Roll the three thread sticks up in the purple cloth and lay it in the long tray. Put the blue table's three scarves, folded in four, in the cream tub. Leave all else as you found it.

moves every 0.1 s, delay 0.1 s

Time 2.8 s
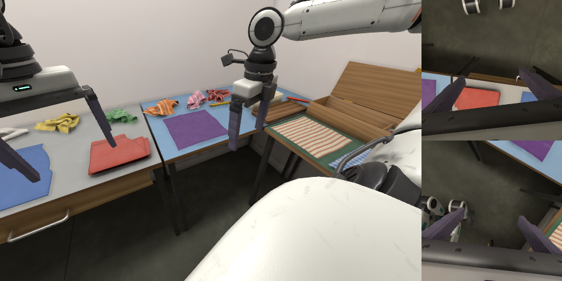C539 R524570344500600500569500572128e590494311 L425559310500600500431500428128e412509238 E454538

hold
B500500497
B500500491
B500500482
B500500473
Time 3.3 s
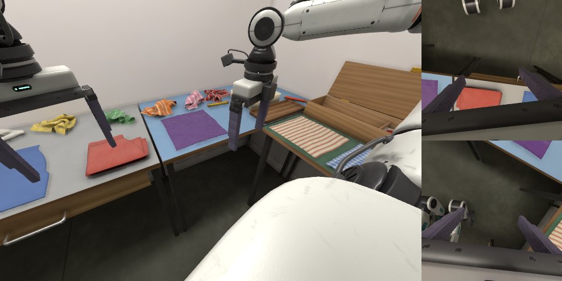C539 R524570344500600500569500572128e590494312 L425559310500600500431500428128e412509237 E454538

R501500500 L501500501 B500500464
B500500456
B500500448
B500500442
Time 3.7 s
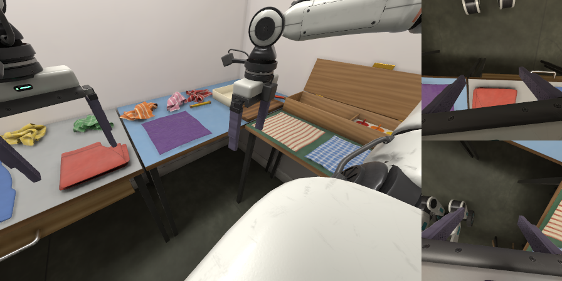C539 R524570344500600500569500572128e591494311 L425559310500600500431500428128e412509238 E454538

R501500500 B500500436
L501500500 B500500431
B500500427
B500500424
